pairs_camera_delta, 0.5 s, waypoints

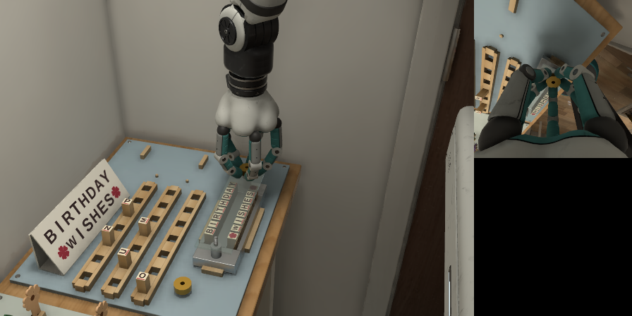R 17 15 924, 0 83 56, 77 36 -53, 20, tips 0 -18 147, 17 -5 147, 11 15 147, -10 14 146, -17 -6 146. Base. Camera 597, 0 -82 -57

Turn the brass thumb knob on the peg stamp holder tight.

position x=+0 y=-1 z=-1 rotation rx=+0.0 ry=+0.1 rz=+0.0 grip=+6 thumb thumb_x=+0 thumb_y=-4 thumb_z=+0 index index_x=+3 index_y=-1 index_z=+0 middle middle_x=+2 middle_y=+3 middle_z=+0 ring ring_x=-2 ring_y=+4 ring_z=+1 little little_x=-4 little_y=-1 little_z=+1 | base forward=+0 left=+0 turn_left=+0.0
